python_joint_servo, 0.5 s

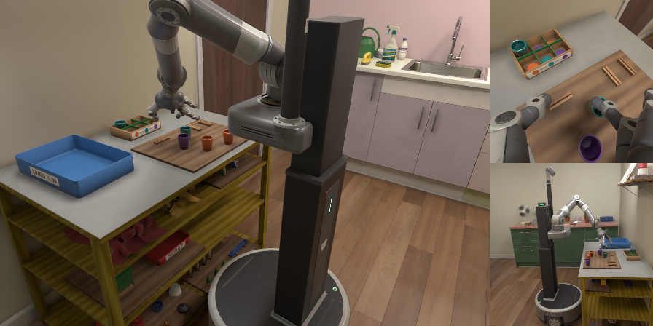R joints -67 57 -60 129 118 16 30, 599 3 925, 53 -34 -78, -53 -85 1, 72, tips 0 -49 176, 30 124 157, 0 47 178, -30 122 159. Torso joints 815. Base. Camera -483 980 1433, 51 -73 -45, -82 -58 2
arm.servo_j([-1.162, 0.991, -1.046, 2.247, 2.056, 0.274, 0.517])
arm.gripper.move(0.072)
arm.move_thumb(0.000, -0.049, 0.176)
arm.move_index(0.030, 0.124, 0.157)
arm.move_middle(0.000, 0.047, 0.178)
arm.move_ring(-0.030, 0.122, 0.159)
torso.move(0.815)
base.move(0.000, 0.000, 0.000)

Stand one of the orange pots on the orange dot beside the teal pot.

arm.servo_j([-1.207, 0.803, -0.880, 2.401, 2.268, -0.181, 0.858])
arm.gripper.move(0.073)
arm.move_ring(-0.030, 0.126, 0.156)
